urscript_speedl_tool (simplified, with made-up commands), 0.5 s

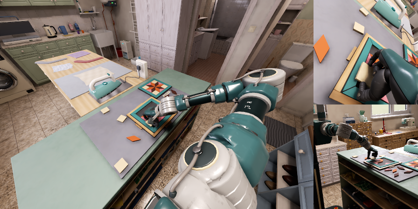R -38 527 382, -1 100 -3, -77 1 64, 27, tips 17 18 107, 16 76 107, 6 45 63, -10 43 56, -22 42 51. Base. Head -48 44. Camera 574, 0 70 72, 100 0 0

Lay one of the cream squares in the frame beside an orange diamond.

speedl(in_tool([-0.025, -0.007, 0.011, 0.00, 0.00, 0.00]), a=5)
rq_move(224)
set_thumb([0.000, 0.000, 0.000])
set_index([0.000, 0.000, 0.000])
set_middle([0.000, 0.000, 0.000])
set_ring([0.000, 0.000, 0.000])
set_little([0.000, 0.000, 0.000])
set_base([0.000, 0.000, 0.000])
set_head([0.00, 0.00])
